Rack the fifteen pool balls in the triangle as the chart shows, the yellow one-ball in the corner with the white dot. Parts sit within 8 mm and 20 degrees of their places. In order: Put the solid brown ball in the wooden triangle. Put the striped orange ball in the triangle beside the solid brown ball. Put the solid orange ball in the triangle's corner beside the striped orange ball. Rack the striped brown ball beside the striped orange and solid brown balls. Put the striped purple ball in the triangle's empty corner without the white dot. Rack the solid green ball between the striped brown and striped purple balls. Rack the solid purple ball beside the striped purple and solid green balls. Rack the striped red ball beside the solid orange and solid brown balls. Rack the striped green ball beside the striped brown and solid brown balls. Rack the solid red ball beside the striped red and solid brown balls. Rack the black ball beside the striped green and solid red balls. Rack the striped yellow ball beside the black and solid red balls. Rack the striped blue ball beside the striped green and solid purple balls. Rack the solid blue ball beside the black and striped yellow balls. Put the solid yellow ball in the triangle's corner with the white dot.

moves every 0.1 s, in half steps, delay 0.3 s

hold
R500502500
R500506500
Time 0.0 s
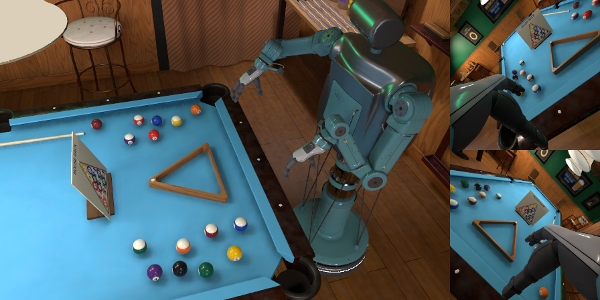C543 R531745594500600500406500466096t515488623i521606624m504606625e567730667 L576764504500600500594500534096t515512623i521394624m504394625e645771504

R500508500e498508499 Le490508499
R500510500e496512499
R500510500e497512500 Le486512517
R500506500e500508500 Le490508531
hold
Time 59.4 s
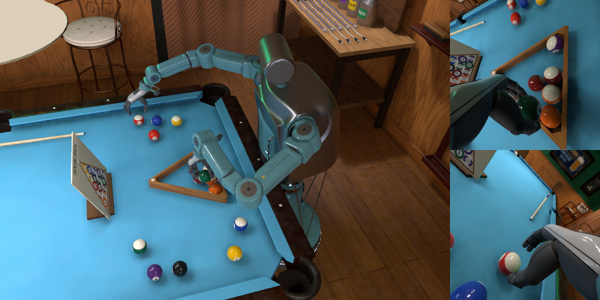C543 R396809650500600501404500473063t515508625i521586626m504586626e486744677 L486803538540590480580456459051t516487624i521420625m504421625e522762479

L495502600498498496500
L496508586500498497500
L497516566
L499522538
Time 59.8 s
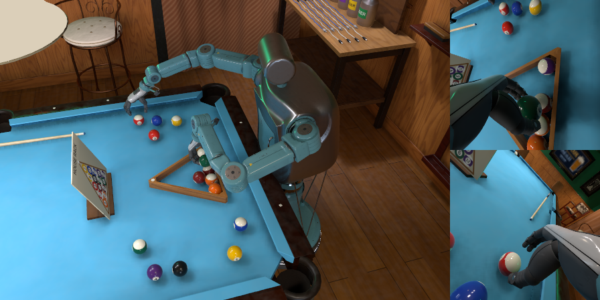C543 R396810650500600501404500473063t515508625i521586626m504586626e486744677 L485803561544587478579451462051t516487624i521420625m504421625e512761499

L498520514
L500512503
hold
hold
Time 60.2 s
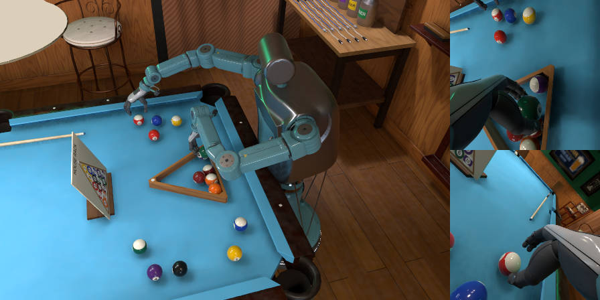C543 R396810650500600501404500473063t515508625i521586626m504586626e486744677 L485806573546586479578450463051t516487624i521420625m504421625e511763508

hold
L498510499t500486498
L498524499
L497542497497500500500
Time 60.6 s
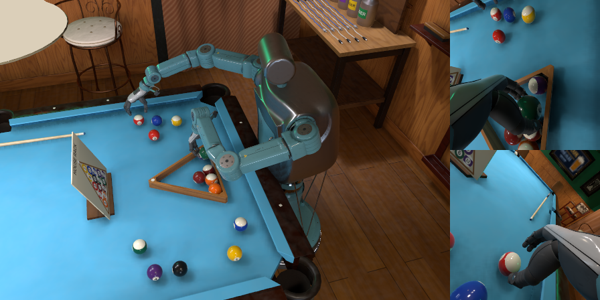C543 R396809650500600501404500473063t515508625i521586626m504586626e486744677 L485807573545587479578450463051t516487624i521420625m504421625e511763508

L497550497
L500548500
L500540500
L500526500
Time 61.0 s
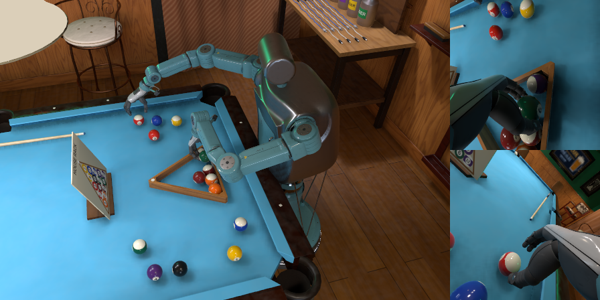C543 R396810650500600501404500473063t515508625i521586626m504586626e486744677 L484815572545586478578449464051t516487624i521420625m504421625e512767508

L500516500
hold
hold
hold
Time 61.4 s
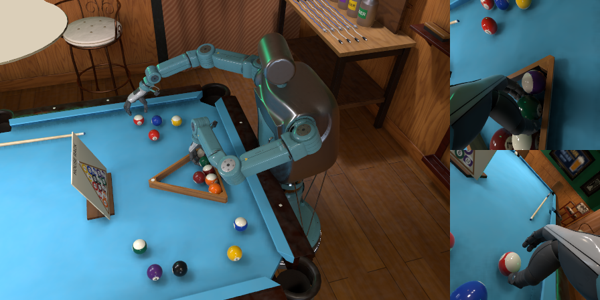C543 R396809650500600501404500473063t515508625i521586626m504586626e486744677 L484822572545586478578450464051t516487624i521420625m504421625e514770508

L500500500t500493500i500505500m500502500
Lt501500500i500501500m500501500
Lt500501500i500499500m500499500
Lt500501500i500498500m500498500
Lt500502500i500498500m500497500
Lt500503500i500497500m500497500
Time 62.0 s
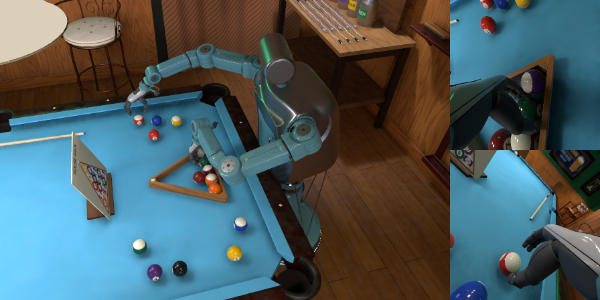C543 R396809650500600501404500473063t515508625i521586626m504586626e486744677 L484822572545586478578450464053t516488624i522420625m504421625e514770508

Lt499504500i500496500m500495500
Lt499503500
Li499498500
hold
L499496502
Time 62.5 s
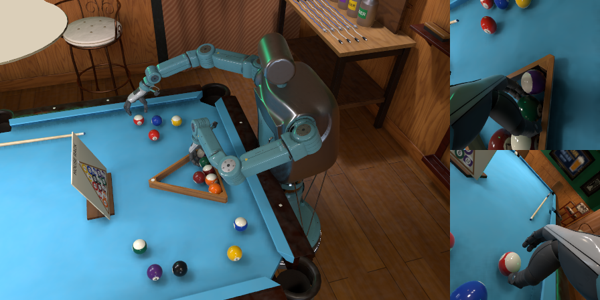C543 R396809650500600501404500473063t515508625i521586626m504586626e486744677 L484822572545586478578450464063t516492624i522415625m504414625e514770508

L496488502
L493472502
L490456502
L482442493500498503500
L475430471501494506500e490458478
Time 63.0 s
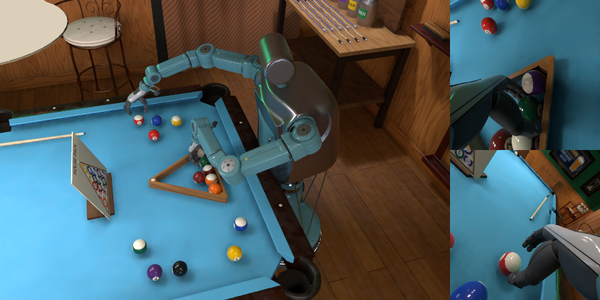C543 R396810650500600501404500473063t515508625i521586626m504586626e486744677 L484820573545586478578450464064t515493624i521414625m504414625e513769509

L472438443501488508500
L471460416501484511500
L474482397500482516500
L476492391499480517500
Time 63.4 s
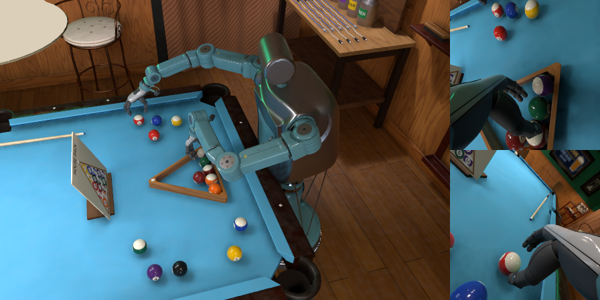C543 R396809650500600501404500473063t515508625i521586626m504586626e486744677 L479807569543588479581452466064t515493624i521414625m504414625e511762504

L477498390499480517500
L477498390500480516500
L477498390500480516500
L477498390499480517500e549492429
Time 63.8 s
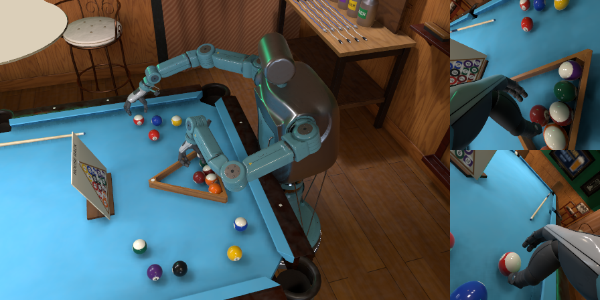C543 R396810650500600501404500473063t515508625i521586626m504586626e486744677 L474804548535592485590462478064t515493624i521414625m504414625e518761486

L479500391500480518500e552492434
L479500391500478518500e553494443
L477500390499478517500
L476500391499480517500
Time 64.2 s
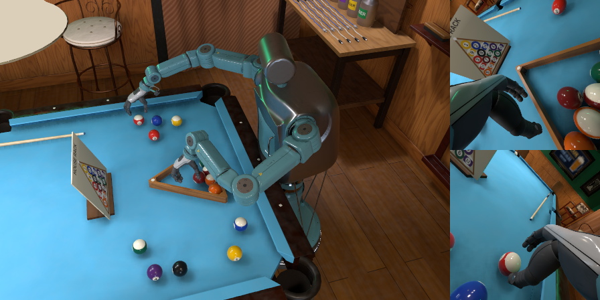C543 R396810650500600501404500473063t515508625i521586626m504586626e486744677 L468803524525596490596474491064t515493624i521414625m504414625e529760471

L476498391500480518500
L479498391500480518500
L479498391499480517500
L479500391499480517500
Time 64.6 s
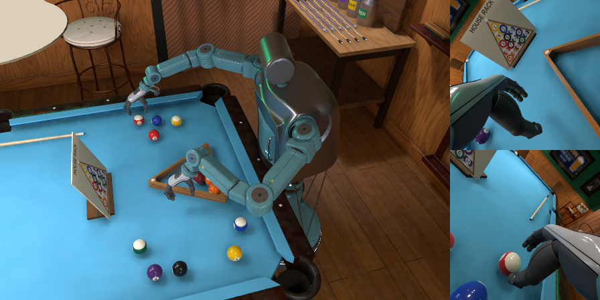C543 R396809650500600501404500473063t515508625i521586626m504586626e486744677 L463803501514599493599487507064t515493624i521414625m504414625e540760461

L479500391500478518500
L477500390500478518500e528492482
L478500393499480517500
L478500393499480517500
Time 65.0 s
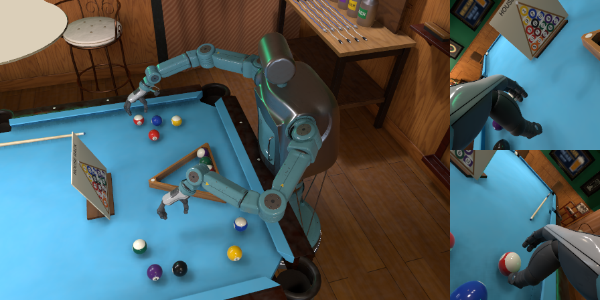C543 R396810650500600501404500473063t515508625i521586626m504586626e486744677 L458803478502600494598499522064t515493624i521414625m504414625e548760456

L478500393499480517500
L476502394500484516500
L479506404499488510500
L482514422501494506500
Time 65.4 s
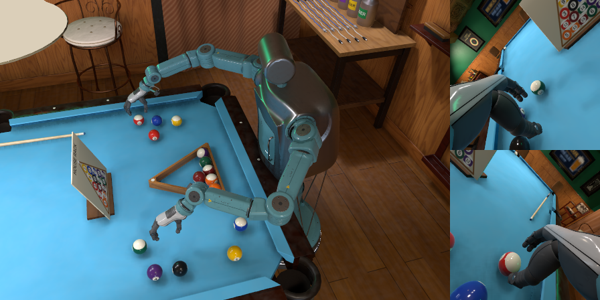C543 R396809650500600501404500473063t515508625i521586626m504586626e486744677 L452803455491599494593511536064t515493624i521414625m504414625e552759454

L484518447
L491520474
L495516493
L500510497
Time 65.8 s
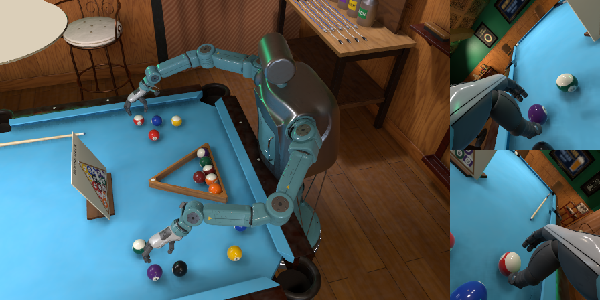C543 R396809650500600501404500473063t515508625i521586626m504586626e486744677 L448805436485599493589517543064t515493624i521414625m504414625e549760455

hold
hold
hold
L496510499
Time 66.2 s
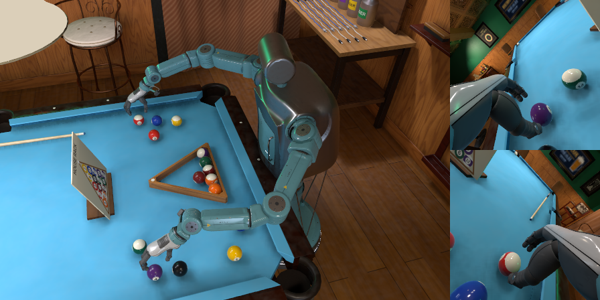C543 R396809650500600501404500473063t515508625i521586626m504586626e486744677 L447808434484599493589517543064t515493624i521414625m504414625e548761456

L493524499497498500500
L490540499
L487548497
L488546495
L493538496
